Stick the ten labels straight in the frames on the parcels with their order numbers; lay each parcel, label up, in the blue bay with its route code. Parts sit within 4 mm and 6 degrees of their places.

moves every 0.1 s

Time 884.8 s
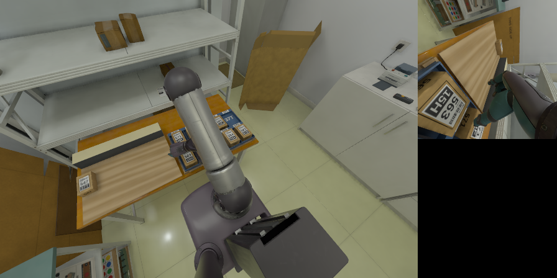C556 R448689355469578554413500451062t515493624i515597626m507543574r490540566l478539560e482559334

R436499476500499500500
R436498476e469500473
R435498476
R435498476
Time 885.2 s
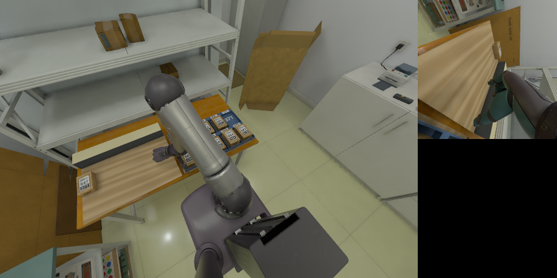C556 R426688347469579554413500450062t515493624i515597626m507543574r490540566l478539560e472559325

R435499476
R436499476
R436499476
R436499476
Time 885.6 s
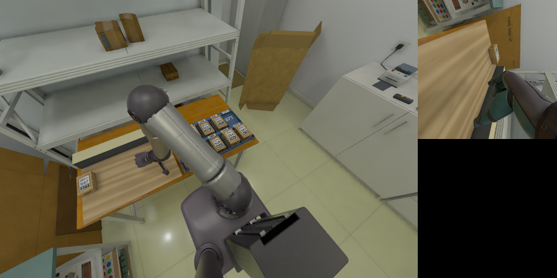C556 R404689339469579554413500450062t515493624i515597626m507543574r490540566l478539560e463560317

R436499476
R436498476
R436499476500499500500
R436498476
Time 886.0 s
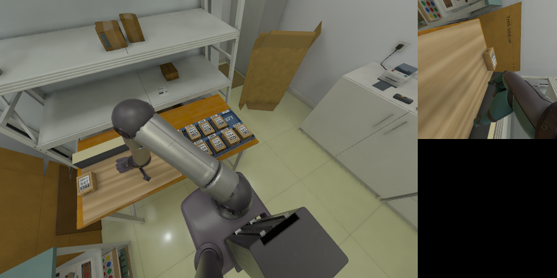C556 R385689332469579554413500450062t515493624i515597626m507543574r490540566l478539560e455564309

R436499476
R435498476
R435498476
R436498476
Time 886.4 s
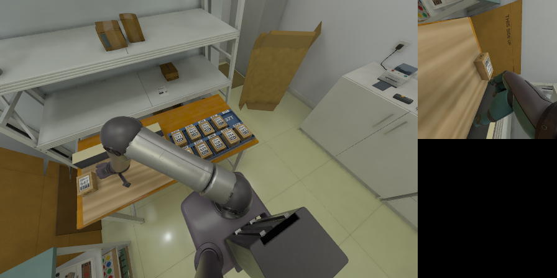C556 R360689323469579553414501449062t515493624i515597626m507543574r490540566l478539560e448572301

R436498476500499501500
R436498477
R436499477
R437500477
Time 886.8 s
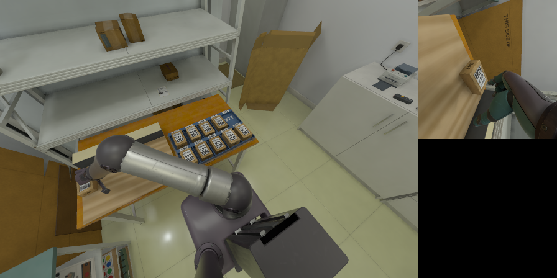C556 R338689316469579553414501449062t515493624i515597626m507543574r490540566l478539560e441583295

R441506478
R448512481
R466512487
R483507493
